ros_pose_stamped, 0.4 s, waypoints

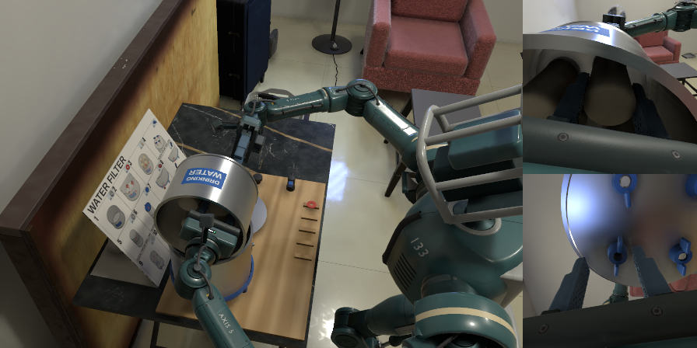R 530 -119 1092, 1 100 3, 21 2 -98, 50. L 535 -3 1083, -1 -100 0, -95 1 -33, 46. Base. Camera 333 682 1836, 12 -72 -69, -98 -20 3
right_pose: {position: {x: 0.5305, y: -0.1186, z: 1.0916}, orientation: {x: -0.694, y: -0.073, z: -0.080, w: 0.712}}
right_gripper: {position: 0.0501}
left_pose: {position: {x: 0.5346, y: -0.0034, z: 1.0830}, orientation: {x: 0.408, y: -0.577, z: 0.575, w: 0.413}}
left_gripper: {position: 0.0463}
base: {forward: 0.0000, left: 0.0000, turn_left: 0.000}

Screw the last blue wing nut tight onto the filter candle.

right_pose: {position: {x: 0.5041, y: -0.1185, z: 1.1031}, orientation: {x: -0.692, y: -0.079, z: -0.086, w: 0.712}}
left_pose: {position: {x: 0.5344, y: -0.0035, z: 1.0835}, orientation: {x: 0.408, y: -0.576, z: 0.576, w: 0.413}}
left_gripper: {position: 0.0364}
base: {forward: 0.0000, left: -0.0001, turn_left: 0.000}
